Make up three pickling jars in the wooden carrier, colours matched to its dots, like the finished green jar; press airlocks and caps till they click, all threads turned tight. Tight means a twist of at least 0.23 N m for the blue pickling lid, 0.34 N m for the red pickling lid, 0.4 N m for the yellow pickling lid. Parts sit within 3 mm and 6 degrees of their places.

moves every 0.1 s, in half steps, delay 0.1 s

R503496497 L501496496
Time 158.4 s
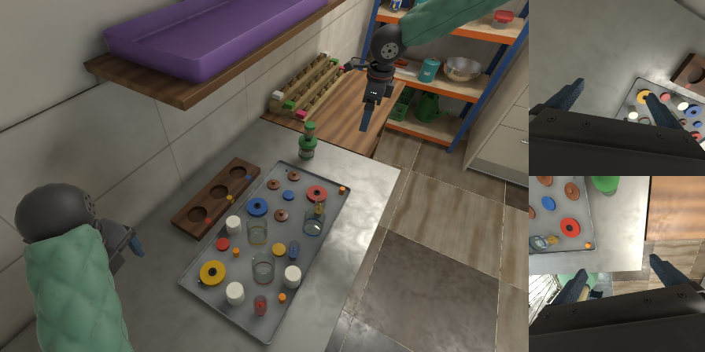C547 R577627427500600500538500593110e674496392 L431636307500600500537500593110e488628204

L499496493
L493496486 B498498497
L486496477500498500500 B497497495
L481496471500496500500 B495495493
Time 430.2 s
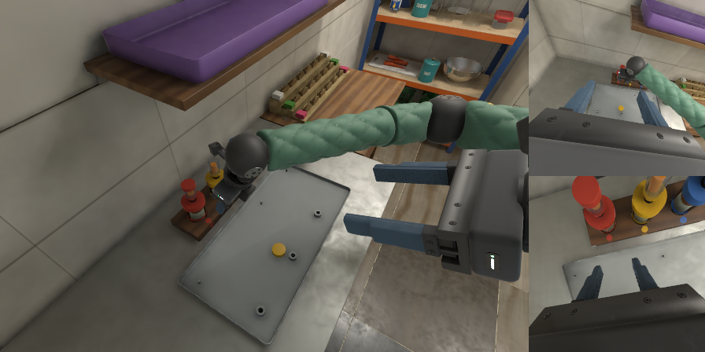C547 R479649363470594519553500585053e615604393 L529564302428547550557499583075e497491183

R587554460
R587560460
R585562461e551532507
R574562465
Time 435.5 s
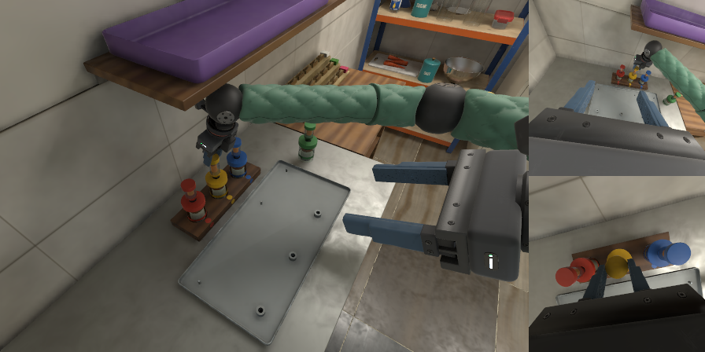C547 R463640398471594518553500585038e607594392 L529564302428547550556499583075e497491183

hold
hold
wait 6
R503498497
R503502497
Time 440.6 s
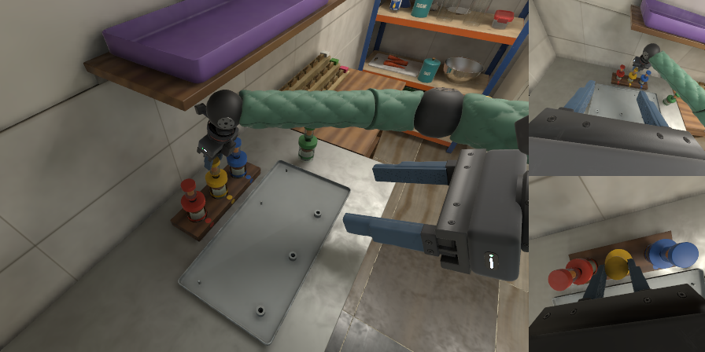C547 R463644399471594518553500585038e607597391 L529564302428547550556499583075e497491183

hold
hold
R503498497
R513494490e493496497
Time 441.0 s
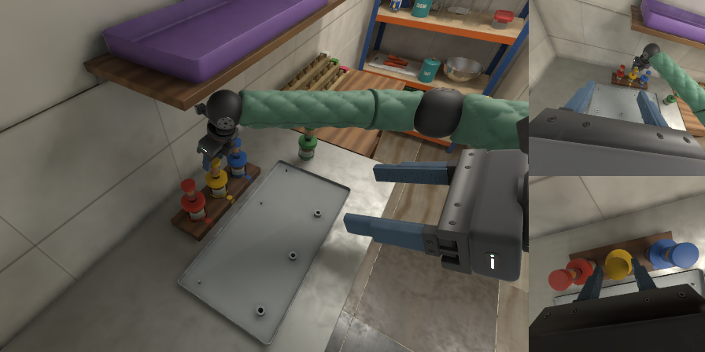C547 R463644398471594518553500585050e606597391 L529564302428547550556499583075e497491183

R526488483500500500503
R546480471
R567480456500500500514
R584482445
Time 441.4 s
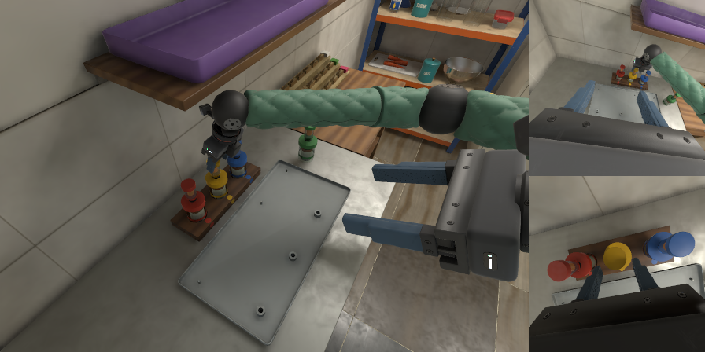C547 R468643395471594518553500585053e611596394 L529564302428547550557499582075e497491183

R590486441500500500508e557512525
R588490443e556510522
R577492449498500499503e545510516
R554494461e527508509
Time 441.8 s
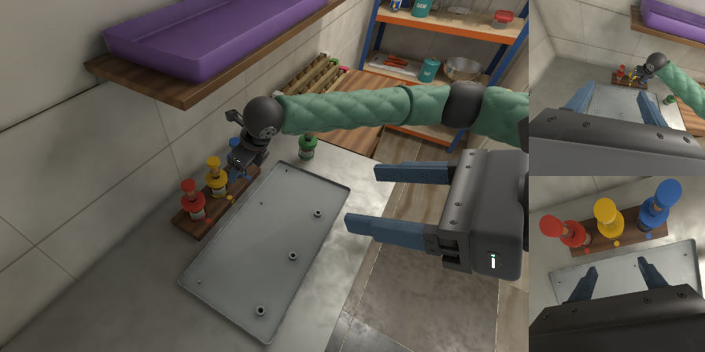C547 R487640384470594519554500584072e626598401 L529564302427547550557499583075e497491183

R534494475
R516496487
R505498493
hold
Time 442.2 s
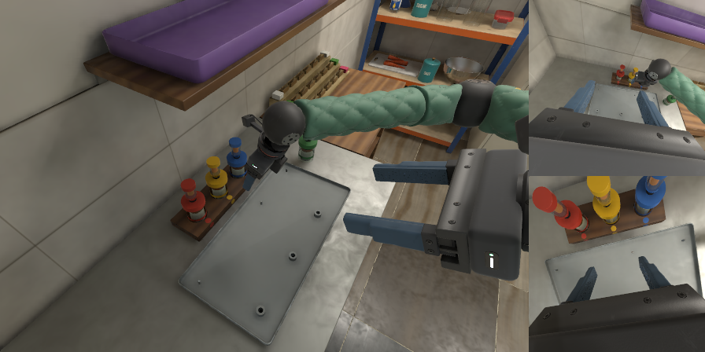C547 R495639379470594518553500584075e632598403 L529564302428547550556499583075e497491183

hold
hold
hold
hold
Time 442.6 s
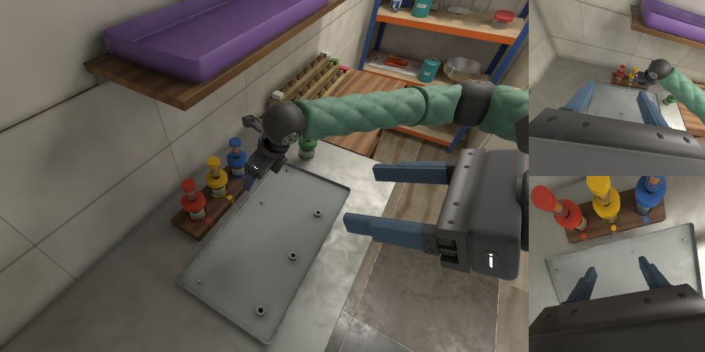C547 R495640379471594518554500584075e632599403 L529564302428547550556499583075e497491183

hold
hold
hold
hold
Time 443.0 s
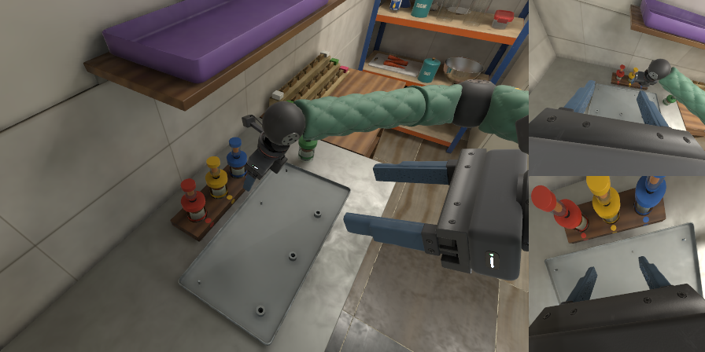C547 R495640379471594518554500584075e632599403 L529564302428547550556499583075e497491183

hold
hold
hold
hold
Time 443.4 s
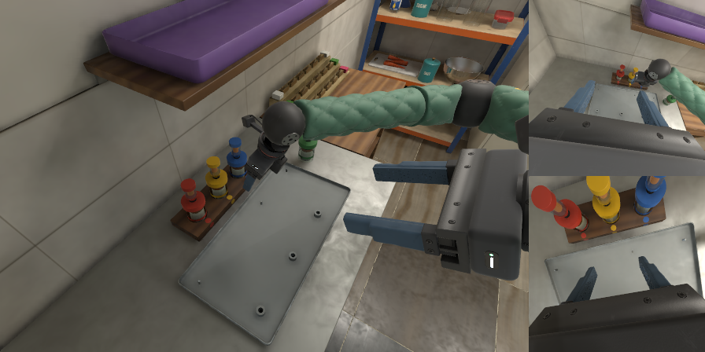C547 R495640379471594518554500584075e632599403 L529564302428547550556499583075e497491183

done
